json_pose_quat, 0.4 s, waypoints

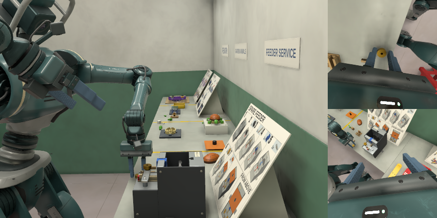R 343 -336 1161, 51 54 -67, 78 -63 8, 110. L 338 123 820, 0 0 -100, -100 -6 0, 31. Base. Camera 606 -964 1263, -15 97 -18, 99 14 -4
{"right": {"position": [0.343, -0.336, 1.161], "rotation": [0.140, -0.818, -0.410, -0.379], "gripper": 0.110}, "left": {"position": [0.338, 0.123, 0.820], "rotation": [0.001, 0.729, -0.685, 0.000], "gripper": 0.031}, "base": [0.000, 0.000, 0.000]}

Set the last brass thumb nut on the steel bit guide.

{"left": {"position": [0.338, 0.123, 0.826], "rotation": [0.001, 0.727, -0.687, -0.001], "gripper": 0.000}}
